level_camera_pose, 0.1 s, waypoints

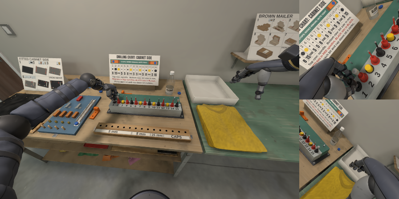R 398 243 348, 0 100 0, -18 0 98, 96, tips 15 -12 123, 21 106 124, 4 106 125, -13 107 122, -28 104 102. L -256 463 542, 0 100 0, -46 0 -89, 8, tips 15 -35 124, 22 -61 126, 4 -55 125, -13 -52 121, -28 -54 109. Base. Camera 579, 0 66 75, 100 0 0
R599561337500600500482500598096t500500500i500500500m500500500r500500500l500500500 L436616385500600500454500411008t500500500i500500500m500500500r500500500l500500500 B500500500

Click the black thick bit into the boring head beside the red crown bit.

L436617385500600500454500411000t503480493i498516494m501505498
